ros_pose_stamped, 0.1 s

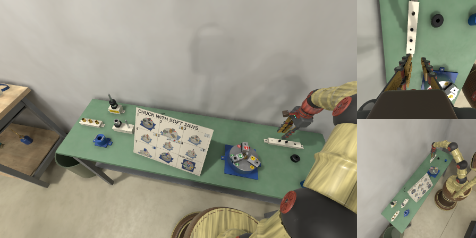R 625 -270 153, 0 1 -100, -99 -16 0, 26. Base. Camera 50 203 922, 57 13 -81, 21 -98 0
pose: {position: {x: 0.6248, y: -0.2699, z: 0.1532}, orientation: {x: -0.763, y: 0.647, z: 0.004, w: 0.004}}
gripper: {position: 0.0259}
base: {forward: 0.0000, left: 0.0000, turn_left: 0.000}

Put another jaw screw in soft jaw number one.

pose: {position: {x: 0.6483, y: -0.3006, z: 0.1106}, orientation: {x: -0.725, y: 0.689, z: -0.001, w: 0.005}}
base: {forward: 0.0001, left: -0.0002, turn_left: 0.000}
